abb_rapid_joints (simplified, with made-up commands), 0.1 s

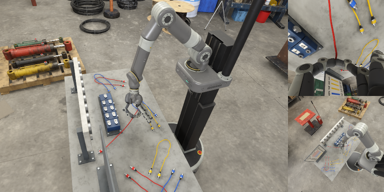R joints 0 43 -2 123 68 27 138, 518 83 979, 12 36 -93, -78 61 13, 0, tips 0 -12 159, 30 113 166, 0 6 162, -30 118 163. Torso joints 969. Base. Camera 836 868 1989, -32 -65 -69, -93 37 8
MoveAbsJ [0.1,43.5,-2.4,123.1,68.1,27.5,138.3], v10, fine, tool0;
g_MoveTo 0.0;
Set_thumb [0.0,-11.7,159.3];
Set_index [30.3,113.5,166.3];
Set_middle [0.0,5.9,162.2];
Set_ring [-30.3,118.4,162.6];
Set_torso [969.3];
Set_base [0.0,0.0,0.0];

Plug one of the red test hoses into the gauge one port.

MoveAbsJ [1.5,41.3,2.2,128.5,80.3,22.0,133.5], v300, fine, tool0;
g_MoveTo 0.1;
Set_thumb [0.0,7.6,144.2];
Set_index [30.3,109.6,169.2];
Set_middle [0.0,-25.3,135.4];
Set_ring [-30.3,110.3,168.6];
